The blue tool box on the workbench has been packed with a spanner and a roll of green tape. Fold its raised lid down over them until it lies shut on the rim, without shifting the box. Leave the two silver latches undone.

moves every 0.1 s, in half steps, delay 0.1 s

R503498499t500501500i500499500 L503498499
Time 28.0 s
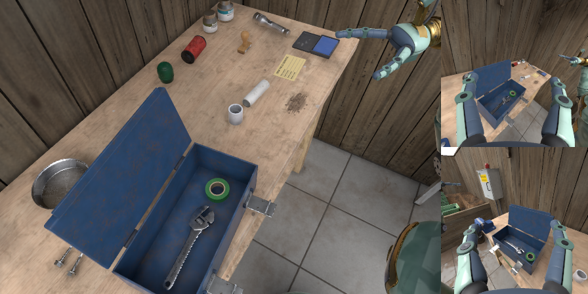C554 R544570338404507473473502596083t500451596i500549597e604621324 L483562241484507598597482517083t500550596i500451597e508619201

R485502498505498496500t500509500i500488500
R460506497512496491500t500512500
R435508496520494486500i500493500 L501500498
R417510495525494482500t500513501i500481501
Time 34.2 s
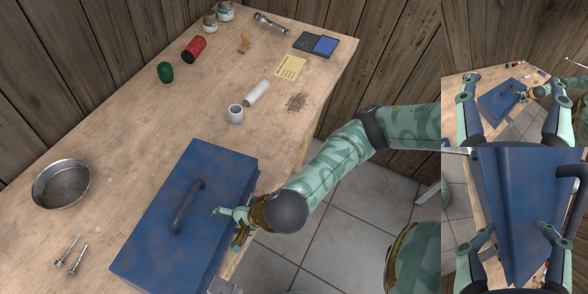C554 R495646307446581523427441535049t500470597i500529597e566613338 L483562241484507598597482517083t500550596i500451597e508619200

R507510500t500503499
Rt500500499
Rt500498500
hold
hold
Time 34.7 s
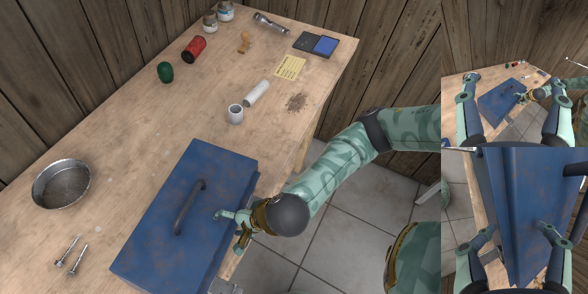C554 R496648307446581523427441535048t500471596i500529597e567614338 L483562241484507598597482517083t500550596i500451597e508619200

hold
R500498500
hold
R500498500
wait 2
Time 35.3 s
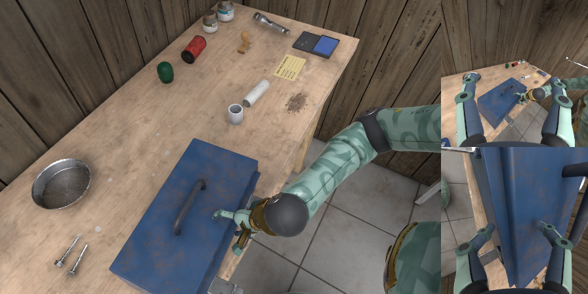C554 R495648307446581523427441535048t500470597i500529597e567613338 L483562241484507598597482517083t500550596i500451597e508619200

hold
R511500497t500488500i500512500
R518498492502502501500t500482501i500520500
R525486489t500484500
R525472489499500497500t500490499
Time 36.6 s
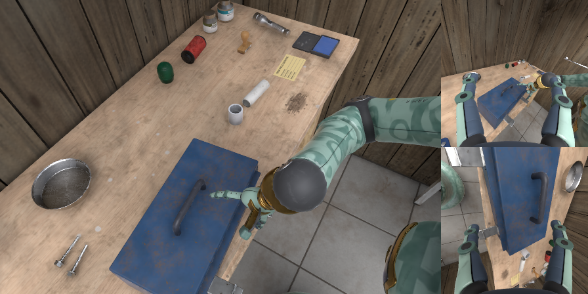C554 R500625304455587520421451538083t500450597i500549597e560608340 L483562241484507598597482517083t500550596i500451597e508619201

hold
R503500499
hold
hold
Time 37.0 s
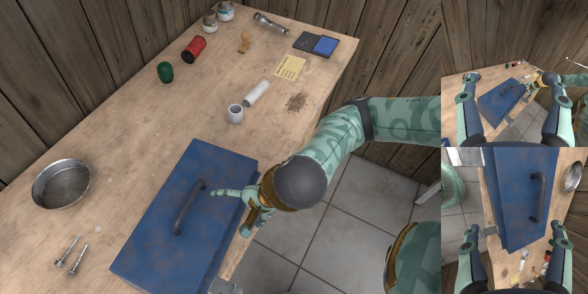C554 R500624305455587520421451538083t500450597i500549597e559608340 L483562241484507598597482517083t500550596i500451597e508619201

hold
hold
hold
hold
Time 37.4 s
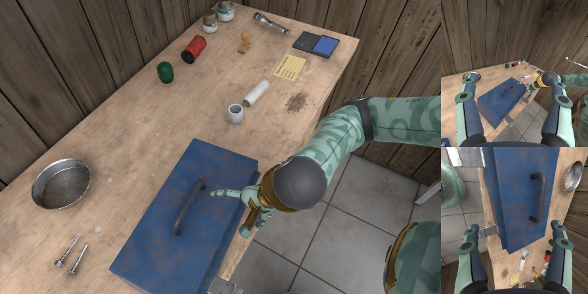C554 R500624305455587520421451538083t500450597i500549597e559608340 L483562241484507598597482517083t500550596i500451597e508619201

done
